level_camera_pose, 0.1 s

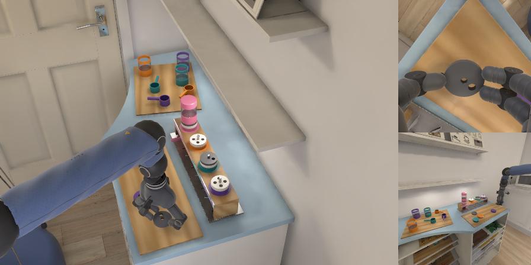R -124 1097 843, 2 100 8, -86 -2 52, 46, tips 0 -37 160, 15 32 160, -15 32 160. Camera 1152, -1 66 75, 100 1 0
R469774461502600508414498552046t500500500i500500500m500500500

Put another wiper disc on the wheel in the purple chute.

R477766468502600507414498552031t500507497i500495498m500495498
